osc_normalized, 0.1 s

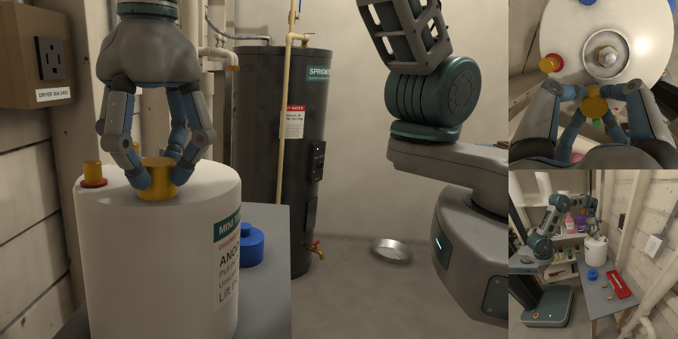R 509 285 282, 0 -1 -100, -100 -8 0, 37, tips 0 -26 155, 28 0 156, 0 29 157, -28 0 157. Camera 262 591 399, 36 -89 -29, -92 -38 4

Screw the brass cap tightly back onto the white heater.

[0.002, -0.006, 0.072, 0.000, 0.000, 0.057, 0.73, 0.000, 0.000, 0.000, 0.000, 0.000, 0.000, 0.000, 0.000, 0.000, 0.000, 0.000, 0.000]
